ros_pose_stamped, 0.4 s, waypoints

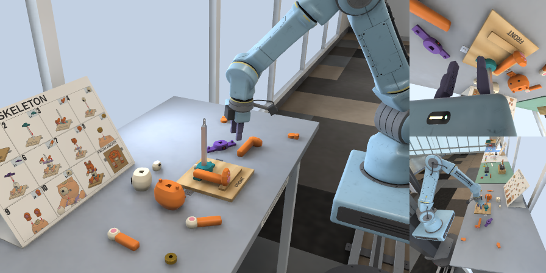R 475 185 115, 6 -2 -100, -68 73 -6, 36. Camera 103 1110 599, 41 -80 -44, -89 -46 0
pose: {position: {x: 0.4746, y: 0.1845, z: 0.1146}, orientation: {x: -0.366, y: 0.930, z: -0.021, w: 0.025}}
gripper: {position: 0.0361}

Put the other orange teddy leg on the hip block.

pose: {position: {x: 0.4730, y: 0.0951, z: 0.1024}, orientation: {x: -0.588, y: 0.809, z: -0.021, w: -0.005}}
